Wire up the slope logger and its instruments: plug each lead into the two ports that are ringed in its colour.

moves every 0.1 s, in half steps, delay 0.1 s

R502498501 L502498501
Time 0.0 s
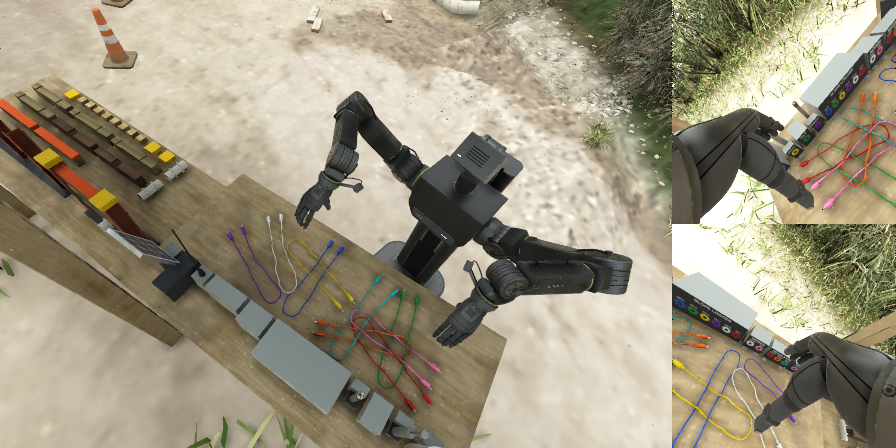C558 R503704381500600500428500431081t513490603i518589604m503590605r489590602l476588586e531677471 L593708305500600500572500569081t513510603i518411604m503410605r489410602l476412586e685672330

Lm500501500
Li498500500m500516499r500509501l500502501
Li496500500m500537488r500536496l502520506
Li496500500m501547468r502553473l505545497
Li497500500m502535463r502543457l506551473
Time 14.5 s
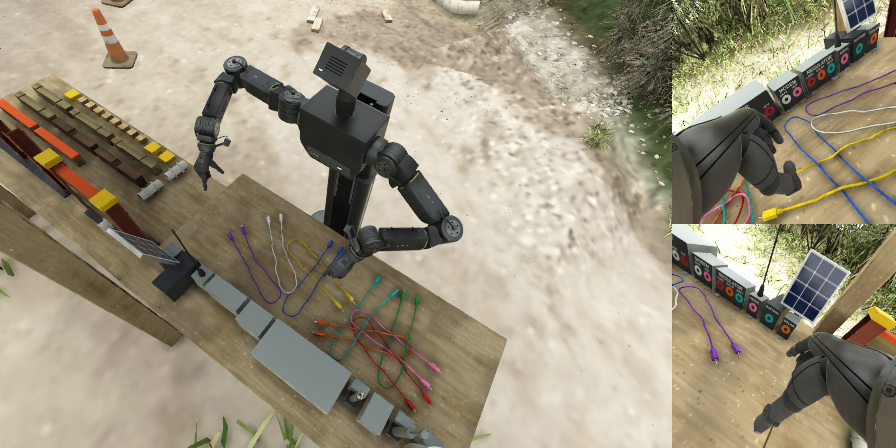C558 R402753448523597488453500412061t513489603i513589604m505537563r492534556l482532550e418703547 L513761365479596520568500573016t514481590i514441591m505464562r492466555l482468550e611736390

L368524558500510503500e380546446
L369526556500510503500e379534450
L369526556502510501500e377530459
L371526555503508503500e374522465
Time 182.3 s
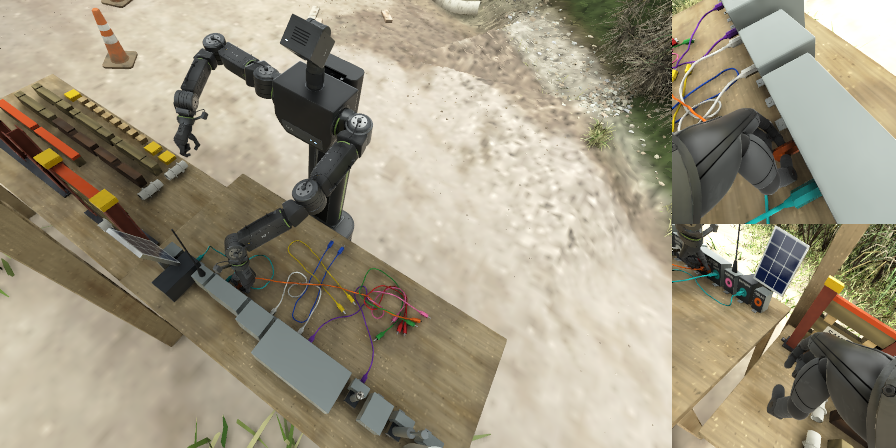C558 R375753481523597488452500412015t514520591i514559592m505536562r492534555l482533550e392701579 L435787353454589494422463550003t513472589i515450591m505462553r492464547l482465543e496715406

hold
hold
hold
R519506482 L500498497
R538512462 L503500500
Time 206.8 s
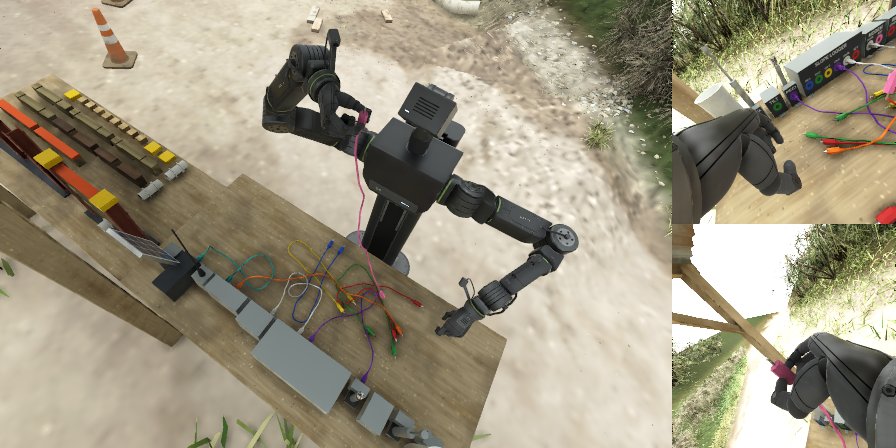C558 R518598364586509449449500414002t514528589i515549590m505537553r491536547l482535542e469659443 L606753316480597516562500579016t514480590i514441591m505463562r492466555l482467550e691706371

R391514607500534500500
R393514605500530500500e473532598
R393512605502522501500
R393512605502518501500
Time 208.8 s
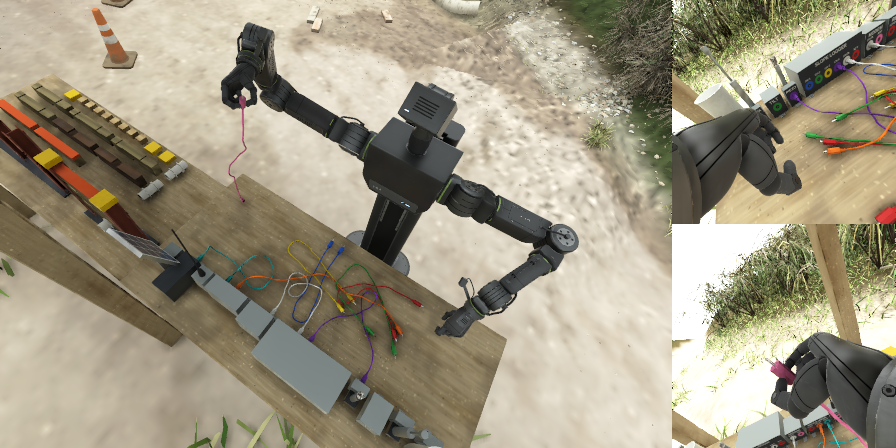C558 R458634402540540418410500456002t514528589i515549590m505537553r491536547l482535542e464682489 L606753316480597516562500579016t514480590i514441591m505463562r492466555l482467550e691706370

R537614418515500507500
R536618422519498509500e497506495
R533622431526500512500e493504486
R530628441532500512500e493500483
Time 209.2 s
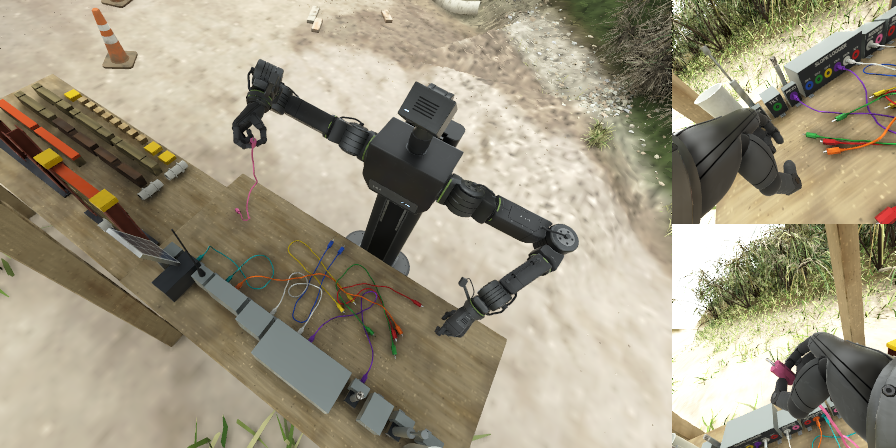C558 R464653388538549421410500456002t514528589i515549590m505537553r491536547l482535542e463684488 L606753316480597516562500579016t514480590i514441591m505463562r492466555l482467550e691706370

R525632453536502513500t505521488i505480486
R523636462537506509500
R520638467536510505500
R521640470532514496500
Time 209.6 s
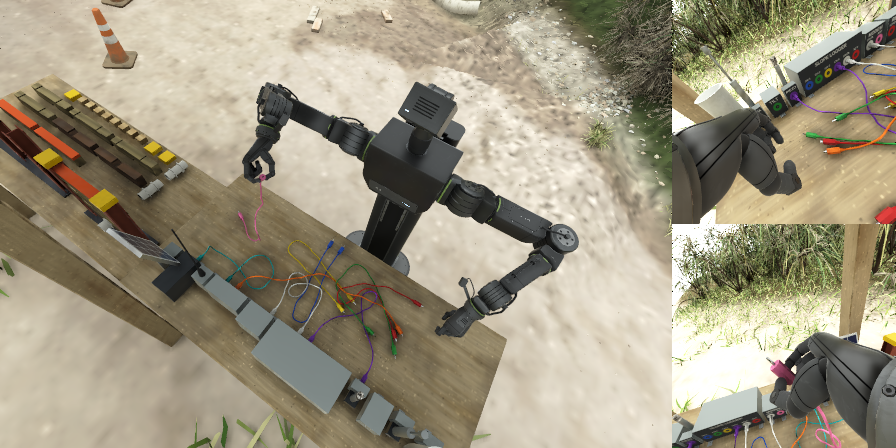C558 R467675381533565432409502458002t516528589i515549590m505537553r491536547l482535542e462685485 L606753316480597516562500579016t514480590i514441591m505463562r492466555l482467550e691706370

R519642472529518491500
R519642472529520485500
R519642472529522482500e487498454
R519642472530522484500
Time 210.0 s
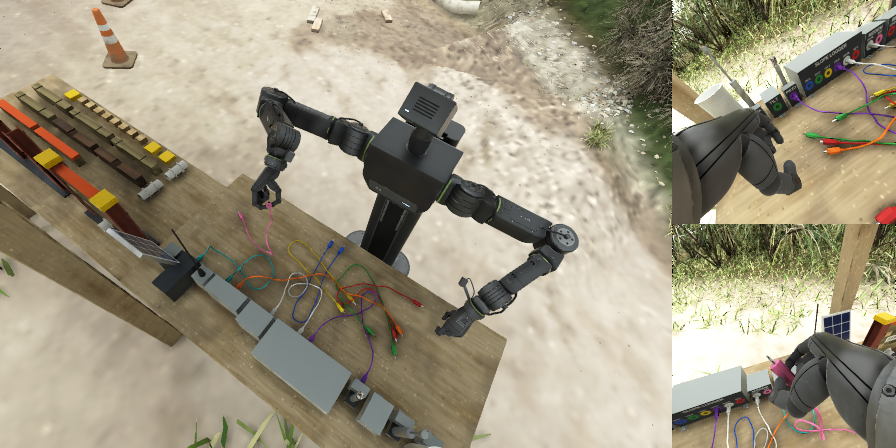C558 R470697376531574440406513468002t516528589i515549590m505537553r491536547l482535542e460686479 L606753316480597516562500579016t514480590i514441591m505463562r492466555l482467550e691706370

R519642472533520483500
R519642472537518485500e487492420
R519642472539518486500e492478411
R519640472537520487500e497474402
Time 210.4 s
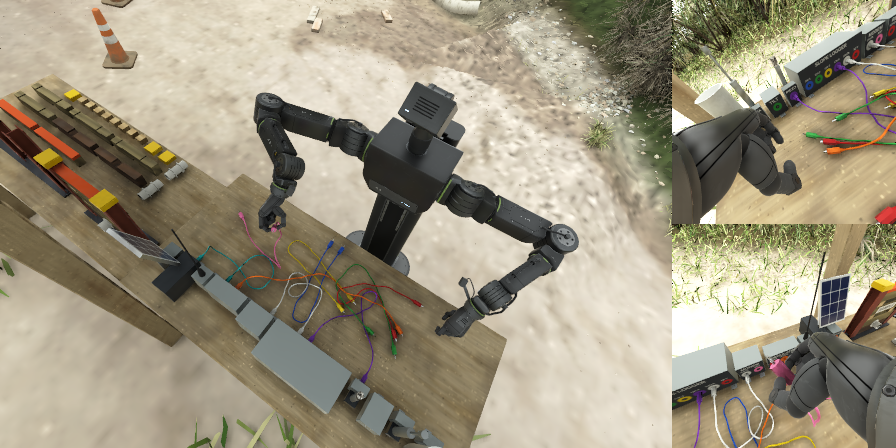C558 R473720371532581451405526482002t516528589i515549590m505537553r491536547l482535542e458685467 L606753316480597516562500579016t514480590i514441591m505463562r492466555l482467550e691706370

R519642472538524490500e503472389
R518640473538528493500e510482376
R516640472538532493500e515498367
R514640472536536495500e518520370
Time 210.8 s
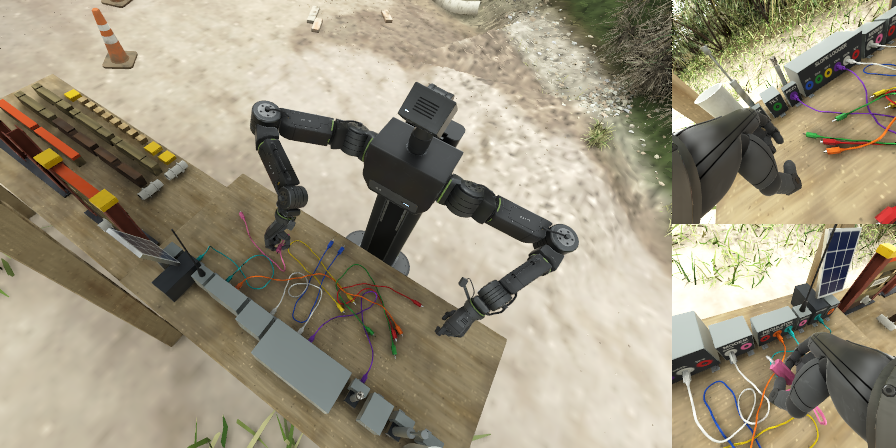C558 R476743367531588464406534500002t516528589i515549590m505537553r491536547l482535542e459681449 L606753316480597516562500579016t514480590i514441591m505463562r492466555l482467550e691706371

R511640469533538492500e524538372
R505638470532538491500
R496634468530540489500
R488628465527540487500
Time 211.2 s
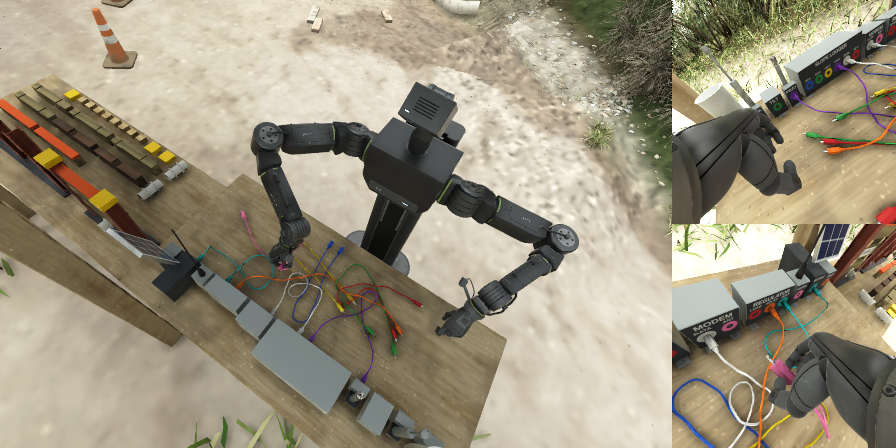C558 R478766362529592476410535526002t517528589i515549590m505537553r491536547l482535542e463689430 L606753316480597516562500579016t514480590i514441591m505463562r492466555l482467550e691706371

R480612465523536488500
R479592466518530489500t502521488i505480485
R478566470514524491500
R481544473509518492500
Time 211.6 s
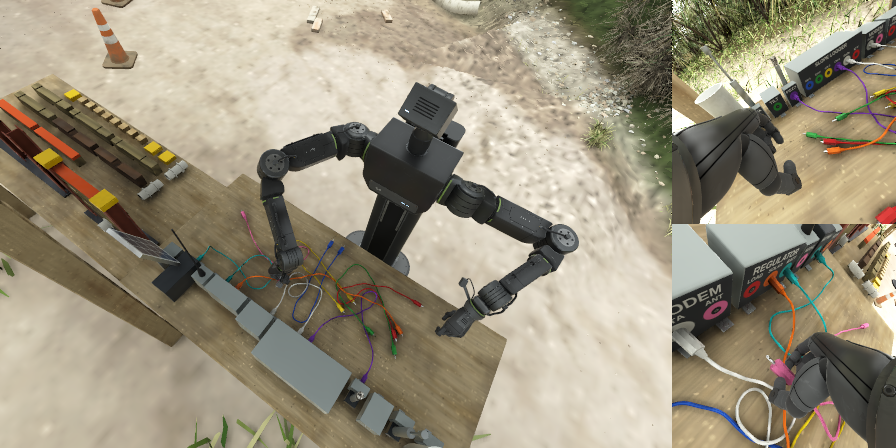C558 R475784356531593483420536547002t516528589i515549590m505537553r491536547l482535542e469701418 L606753316480597516562500579016t514480590i514441591m505463562r492466555l482467550e691706371

R483524480505512494500e523522467
R488510487e517504478
R491502492
R495498496500502500500
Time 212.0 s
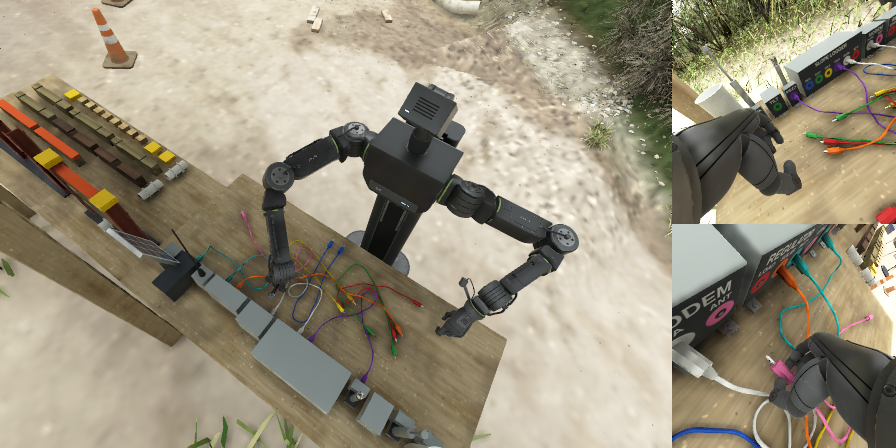C558 R473788353533593484424537554002t516528589i515549590m505537553r491536547l482535542e472703414 L606753316480597516562500579016t514480590i514441591m505463562r492466555l482467550e691706371

hold
hold
hold
hold
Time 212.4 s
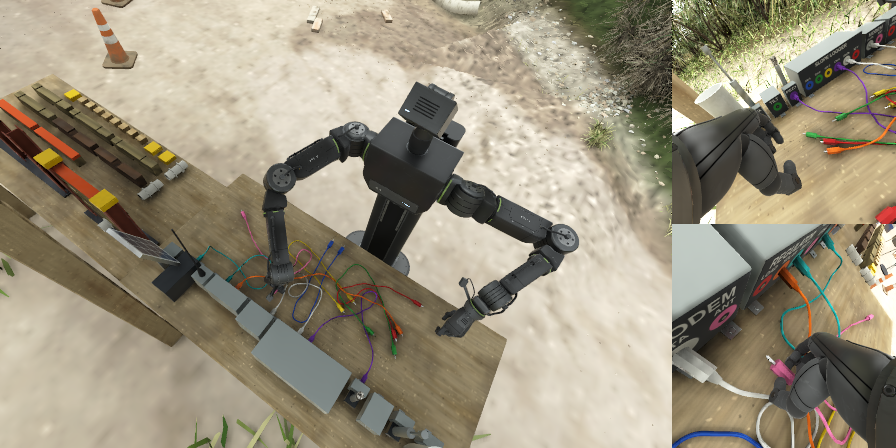C558 R472788352533593484425536555002t516528589i515549590m505537553r491536547l482535542e472703413 L606753316480597516562500579016t514480590i514441591m505463562r492466555l482467550e691706371

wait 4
R491498492500498500500
R483498483497496500500
R478500473497494500500
R477500472497494500500
R475500471499494502500
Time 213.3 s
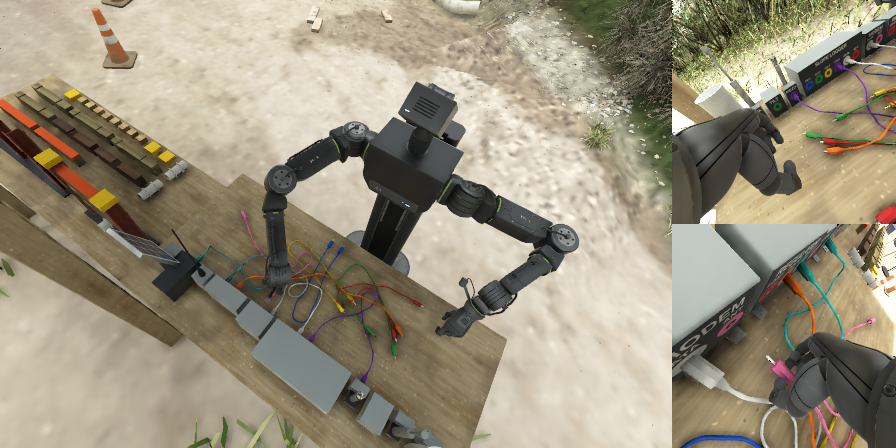C558 R470788349533593484423537553002t516528589i515549590m505537553r491536547l482535542e474704411 L606753316480597516562500579016t514480590i514441591m505463562r492466555l482467550e691706371

R474498472499492502500
R474498472499492502500
R474498472
R480500477499496502500
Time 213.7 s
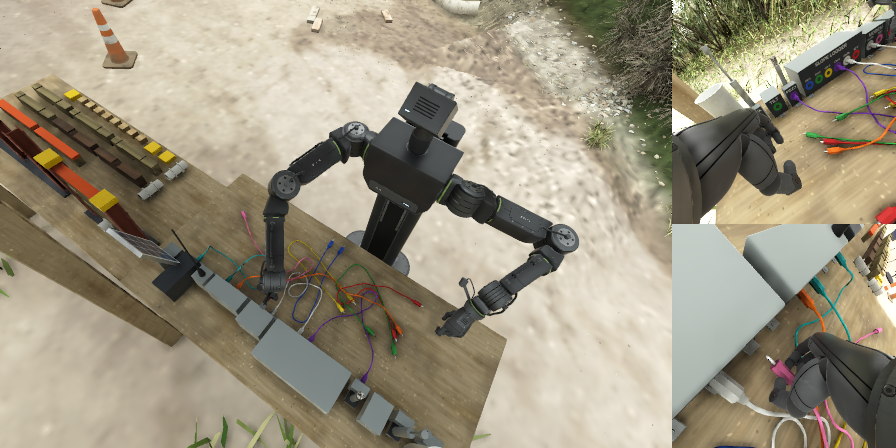C558 R466788344534593485421537549002t516528589i515549590m505537553r491536547l482535542e477707408 L606753316480597516562500579016t514480590i514441591m505463562r492466555l482467550e691706371

R483498483
R489498488t501521488
R491498492
R494500492
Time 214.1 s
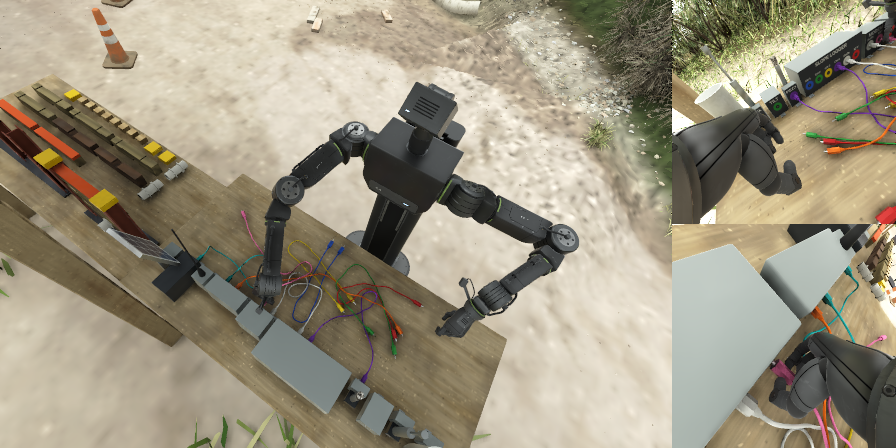C558 R463788341534593485420537548002t515528589i515549590m505537553r491536547l482535542e480709405 L606753316480597516562500579016t514480590i514441591m505463562r492466555l482467550e691706371

R492500493
R494498495
hold
hold
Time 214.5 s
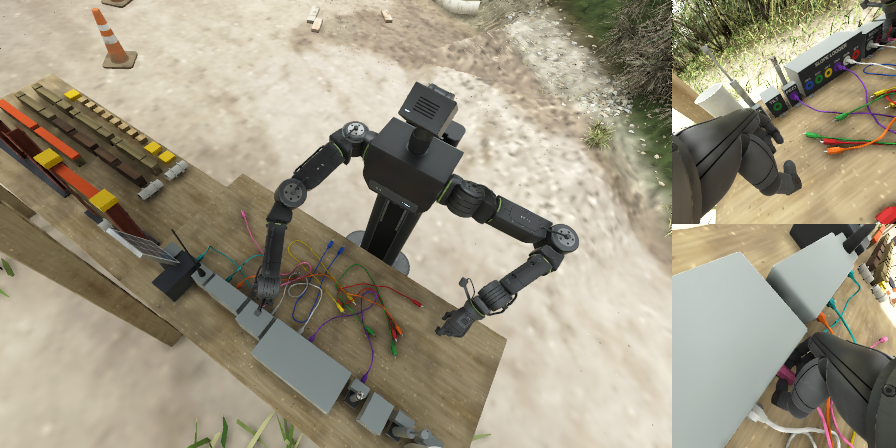C558 R463788340533593485420536548002t513529589i515549590m505537553r491536547l482535542e481710404 L606753316480597516562500579016t514480590i514441591m505463562r492466555l482467550e691706371

R498498499
hold
hold
R506498508
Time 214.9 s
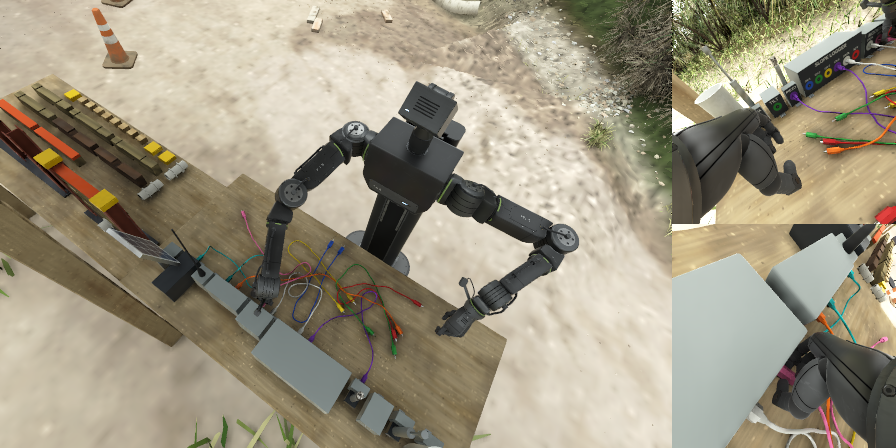C558 R462788340533593485420536549002t512529589i515549590m505537553r491536547l482535542e482710404 L606753316480597516562500579016t514480590i514441591m505463562r492466555l482467550e691706371

R511498518
R516498527
R519498533e473476525
R521496537
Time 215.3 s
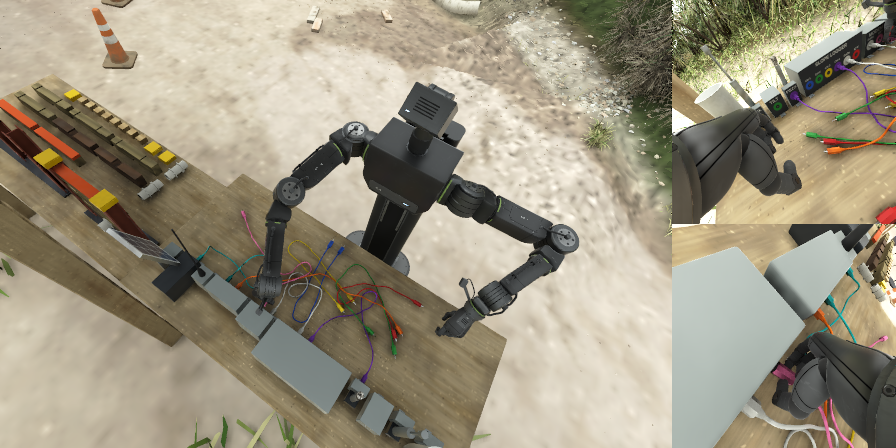C558 R464788341533593485420536548002t513529589i515549590m505537553r491536547l482535542e478708407 L606753316480597516562500579016t514480590i514441591m505463562r492466555l482467550e691706371

R522498535
R521498534
R521498534
R521498534t506521488
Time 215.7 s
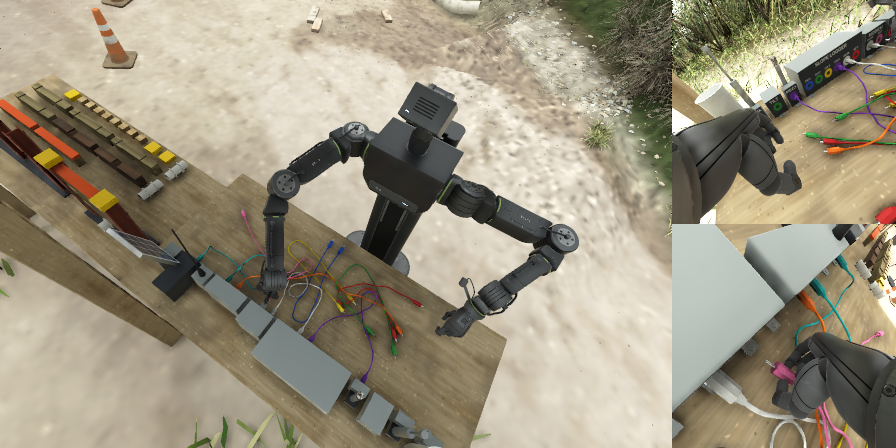C558 R467788347533593485420536548002t513529589i515549590m505537553r491536547l482535542e474704411 L606753316480597516562500579016t514480590i514441591m505463562r492466555l482467550e691706371

R521498534
R521500534
R521498531
R514498523
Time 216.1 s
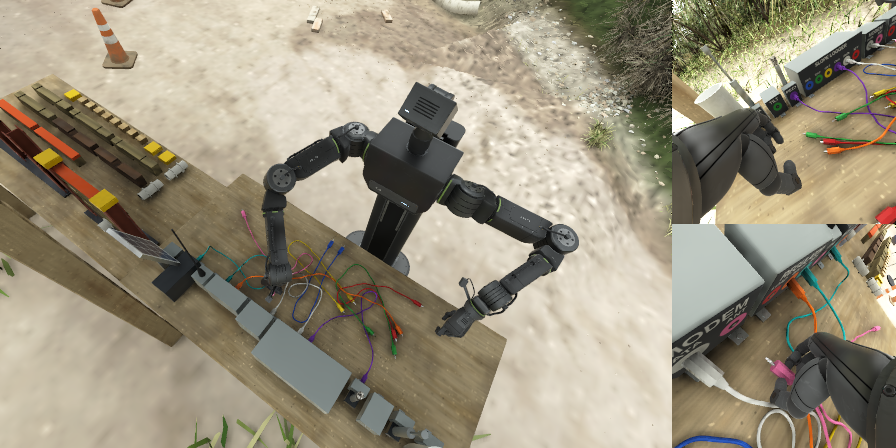C558 R471788352533593485420536548002t515528589i515549590m505537553r491536547l482535542e471703414 L606753316480597516562500579016t514480590i514441591m505463562r492466555l482467550e691706371

R508498515
hold
hold
hold
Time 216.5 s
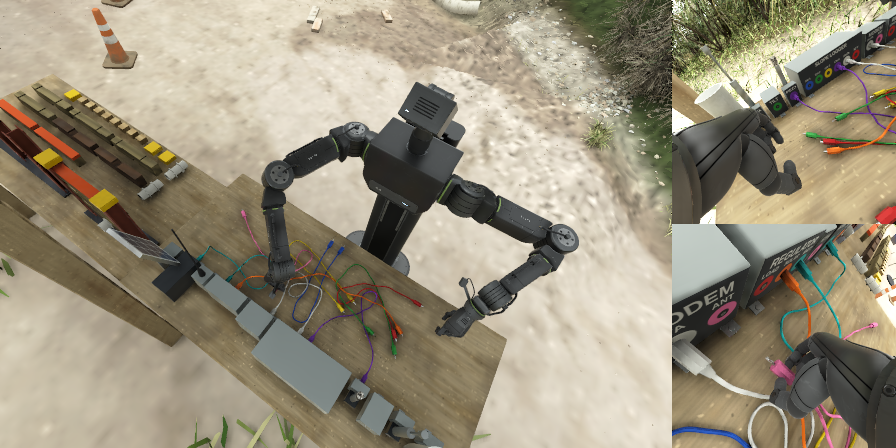C558 R472788354533593485420536548002t516528589i515549590m505537553r491536547l482535542e470702415 L606753316480597516562500579016t514480590i514441591m505463562r492466555l482467550e691706371

hold
R491500492
R483500480500502500500
R478500470
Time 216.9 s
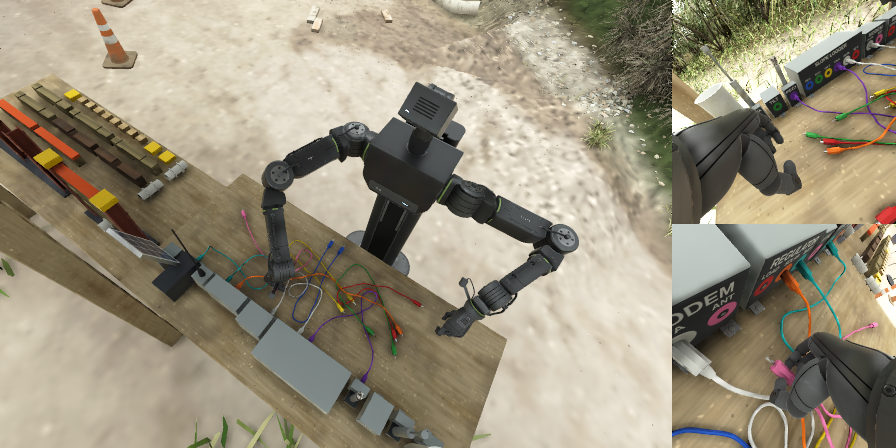C558 R472788353533593485420536548002t516528589i515549590m505537553r491536547l482535542e470702415 L606753316480597516562500579016t514480590i514441591m505463562r492466555l482467550e691706371

R476500466500504500500
R474500466
R475500468498504499500
R474500466
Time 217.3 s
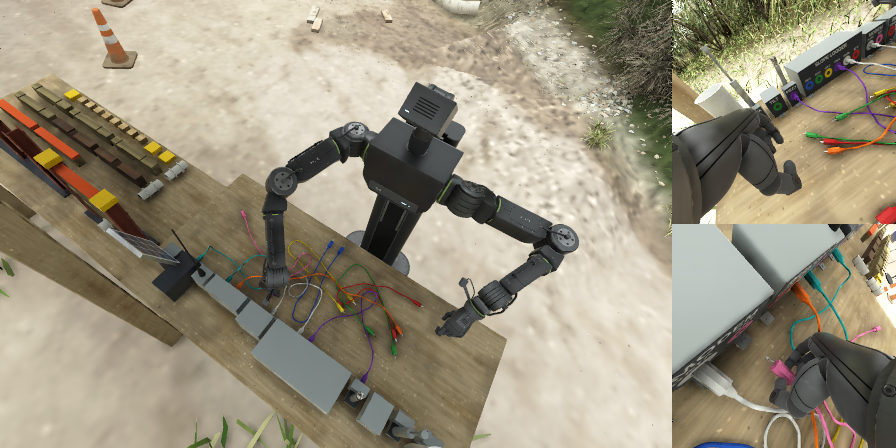C558 R467788347534593485422536550002t516528589i515549590m505537553r491536547l482535542e475706410 L606753316480597516562500579016t514480590i514441591m505463562r492466555l482467550e691706371

R475498468500504500500
R480500474
R484498481
R489500488
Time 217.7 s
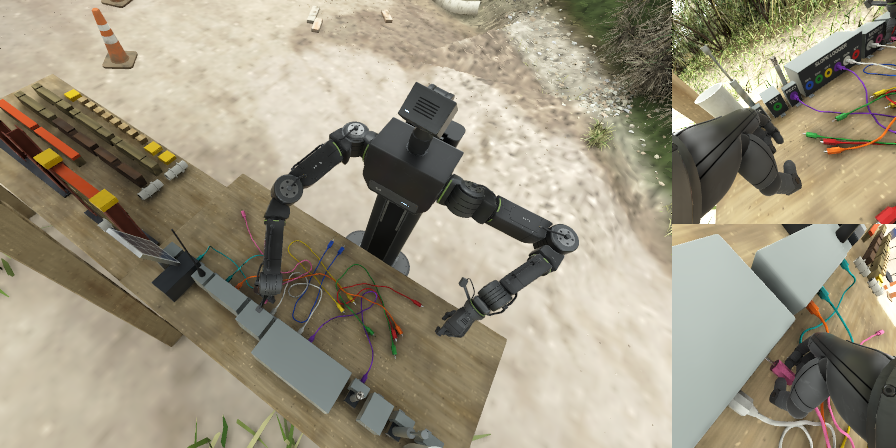C558 R464788342534593485423537552002t516528589i515549590m505537553r491536547l482535542e479709406 L606753316480597516562500579016t514480590i514441591m505463562r492466555l482467550e691706371

R492498491
R492498491
R494498492
R494498495
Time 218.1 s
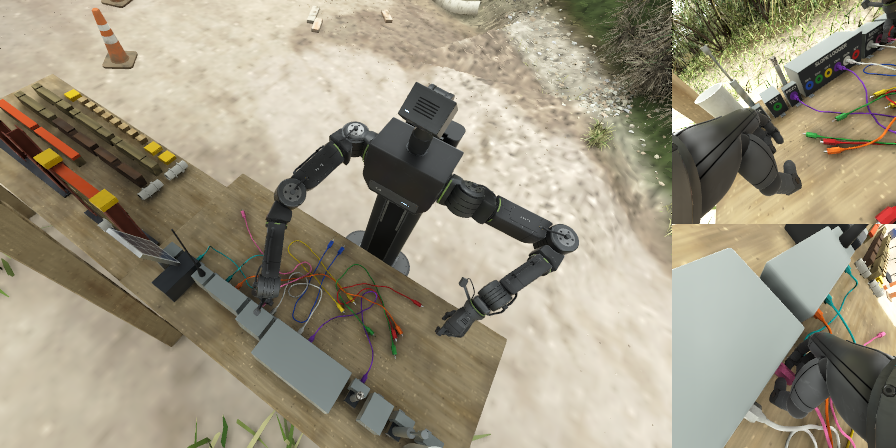C558 R463788340533593484423536552002t515528589i515549590m505537553r491536547l482535542e481710404 L606753316480597516562500579016t514480590i514441591m505463562r492466555l482467550e691706371

hold
hold
hold
hold
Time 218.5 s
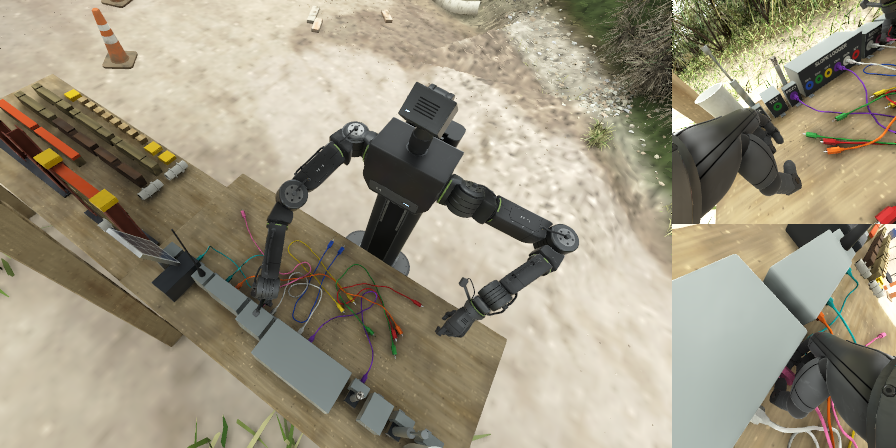C558 R462788339533593484422536552002t515528589i515549590m505537553r491536547l482535542e482711404 L606753316480597516562500579016t514480590i514441591m505463562r492466555l482467550e691706371

R497500500
R495500496
R494498495
R492498491
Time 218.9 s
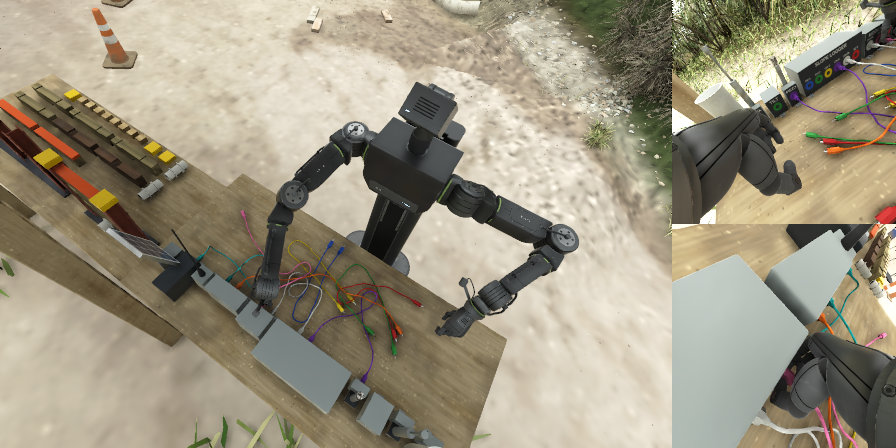C558 R462788339533593484422536552002t514528589i515549590m505537553r491536547l482535542e483711403 L606753316480597516562500579016t514480590i514441591m505463562r492466555l482467550e691706371

R492498491
R492498488
R492498488
R492496488
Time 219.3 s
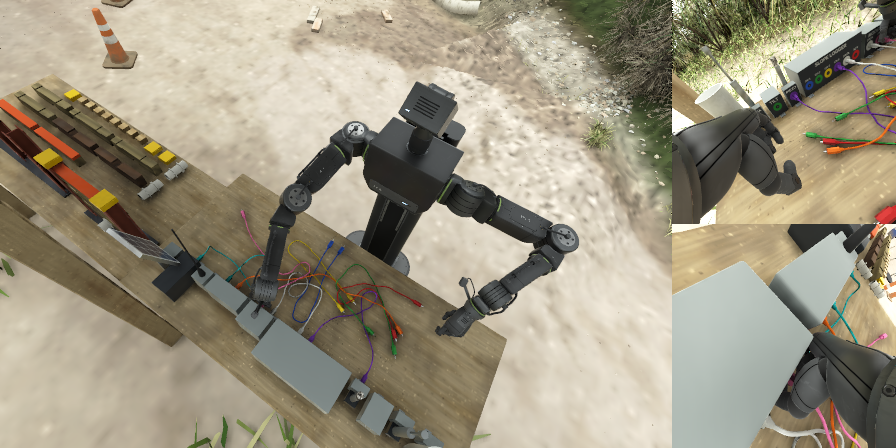C558 R461788338533593484423536552002t513529589i515549591m505537553r491536547l482535542e486713401 L606753316480597516562500579016t514480590i514441591m505463562r492466555l482467550e691706370

R492496485
R490496484t505521487
hold
R492496491t506521487i505479485
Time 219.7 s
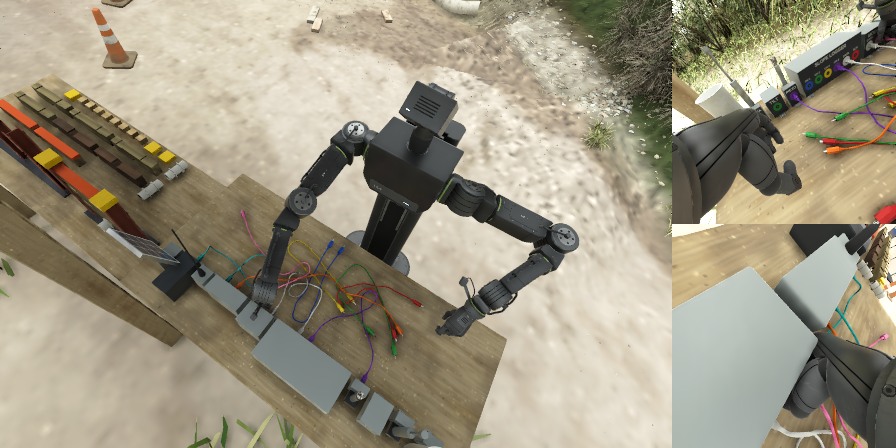C558 R461788336533593484423537552000t511531588i515549591m505538553r491536547l482535542e490715398 L606753316480597516562500579016t514480590i514441591m505463562r492466555l482467550e691706370

hold
R491494495500498500500
R493494496t508521487i506478482
hold
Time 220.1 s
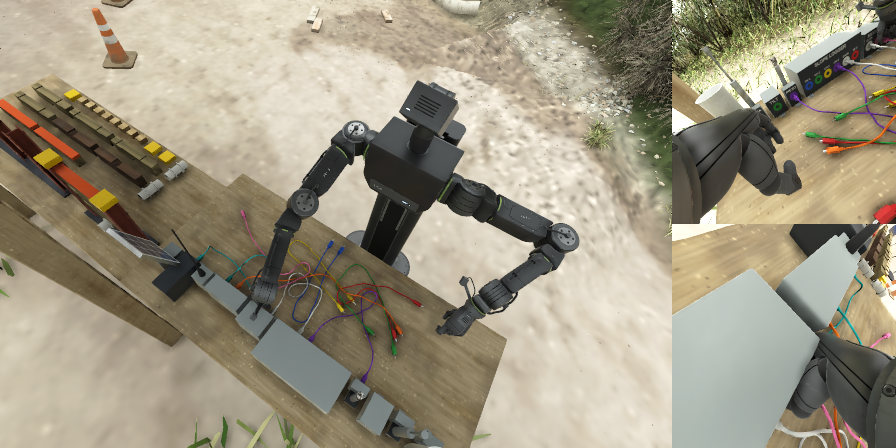C558 R461788336533593482423537552000t510531588i515548593m505538552r491536547l482535542e490715399 L607753317479597516562500579016t514480590i514441591m505463562r492466555l482467550e691706370

hold
hold
hold
R489492501
R486490507
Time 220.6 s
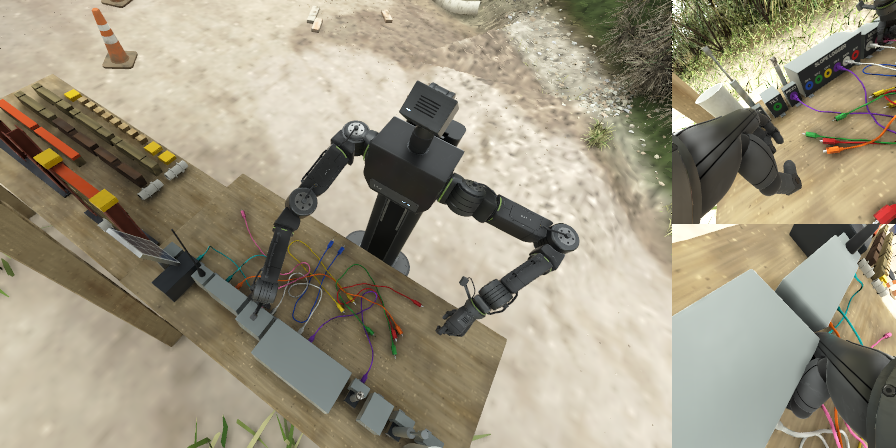C558 R461789336533593482423537552000t510532589i515547593m505538552r491536547l482535542e489715399 L607753317479597516562500579016t514480590i514441591m505463562r492466555l482467550e691706370

R485490505
hold
R483490501
R483490498
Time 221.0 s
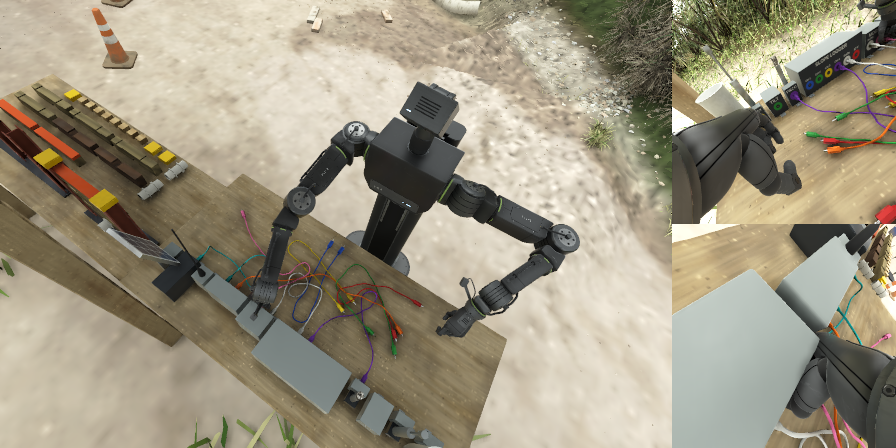C558 R461789336532593483423537552000t510531589i515547593m505538552r491536547l482535542e488715400 L607753316479597516562500579016t514480590i514441591m505463562r492466555l482467550e691706370

hold
hold
hold
hold
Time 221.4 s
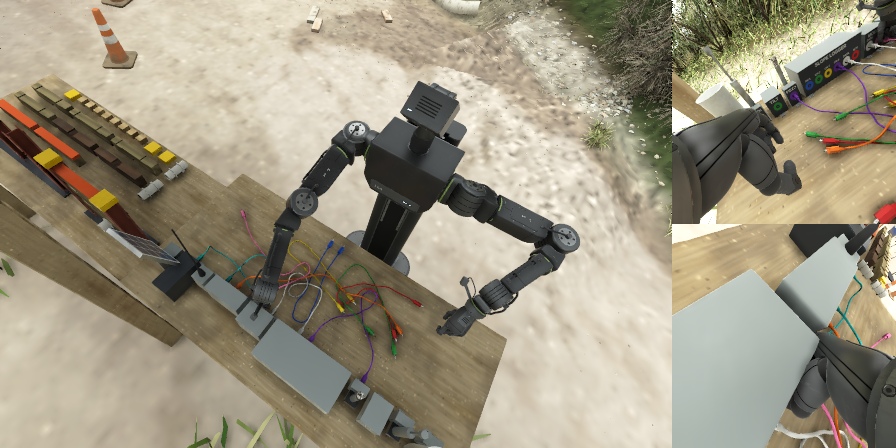C558 R461789336532593482422536552000t510531589i515546593m505538552r491536547l482535542e490715399 L607753317479597516562500579016t514480590i514441591m505463562r492466555l482467550e691706370

hold
hold
R490492502t507519487i505481483
R497496503t506514491i504485488
R500496506t502505498i501494497
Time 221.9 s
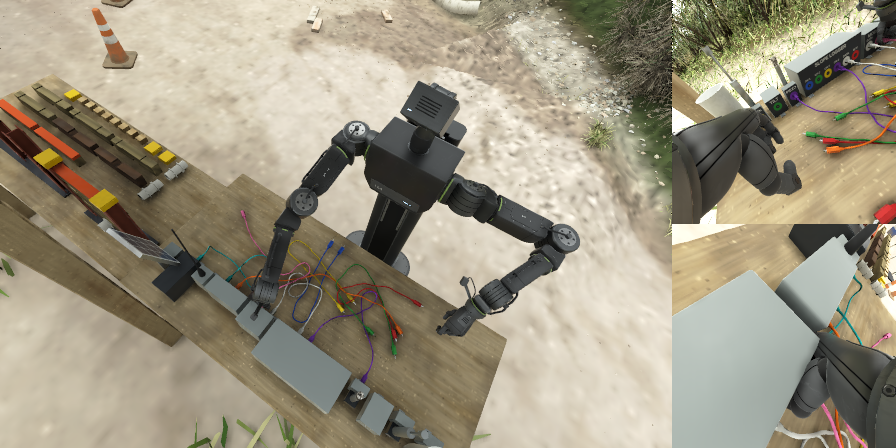C558 R461789336531593482422536552000t510531589i515546593m505538552r491536547l482535542e489715399 L607753317479597516562500579016t514480590i514441591m505463562r492466555l482467550e691706370

R502496507t500499500i500501500m500500501
hold
Rt500499499i500501499
Rt500498499i500501499
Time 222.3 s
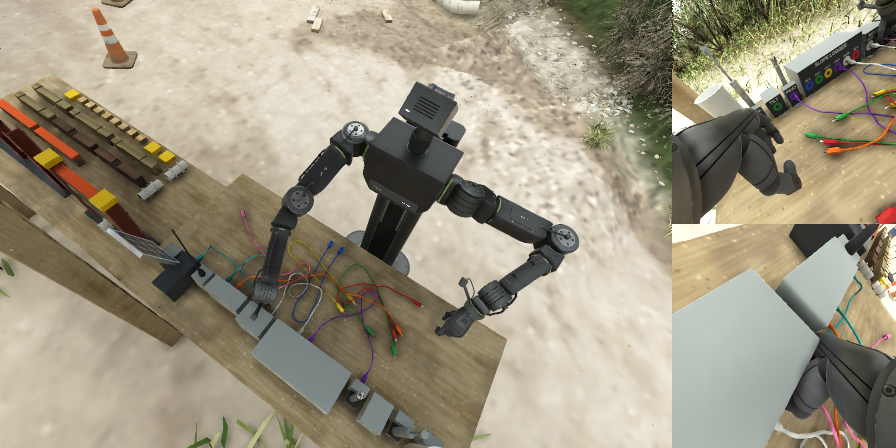C558 R461789336532593483422536551002t510529590i515548594m505538552r491536547l482535542e486714400 L606753316480597516562500579016t514480590i514441591m505463562r492466555l482467550e691706370

R501496508t500495500i499506499m500500501r500499501l500500501
R505496515t502491501i499510498m500499505l500499503e486484507
R512494526t504490502i499508498m500500505r500500504l500498505
R520494535t504494501i500503499m500500505r500499503l500500503
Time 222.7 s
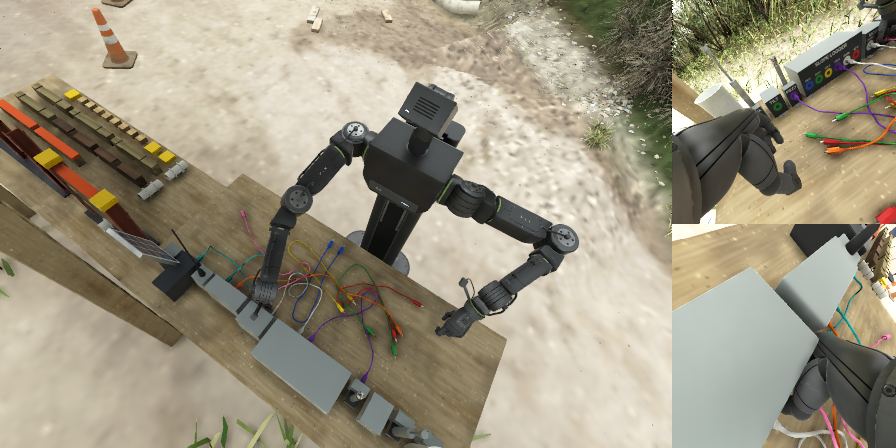C558 R461788337533593483422537551012t511522590i514556592m505537555r491535548l481534544e484712402 L606753316480597516562500579016t514480590i514441591m505463562r492466555l482467550e691706371

R521492540t502501500i500499500m500500505r500499506l501500502
R518494531t501504499l501500501
Rm500499503r500499504l500500501
Rt500502500r500500502l500500501
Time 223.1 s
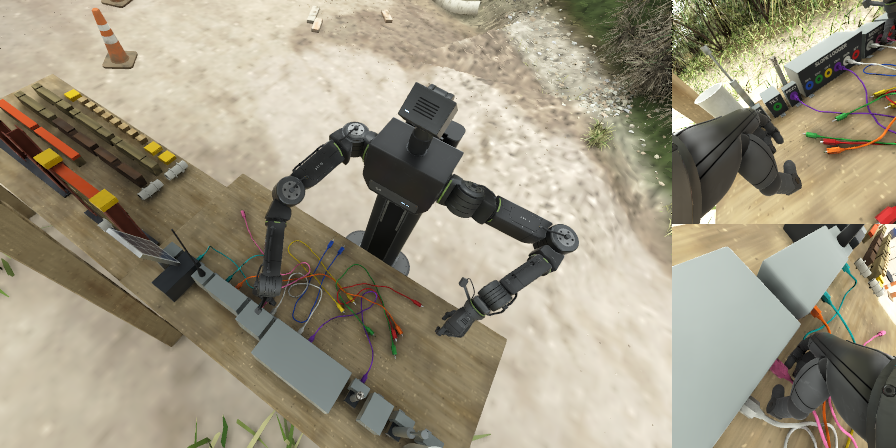C558 R464788342533593484422537551013t514521590i514557592m505537561r492534554l482533547e479707406 L606753316480597516562500579016t514480590i514441591m505463562r492466555l482467550e691706371

Ri500497500l500499503
Rt500503500i500495500
R499498504t500504500
Ri501495500
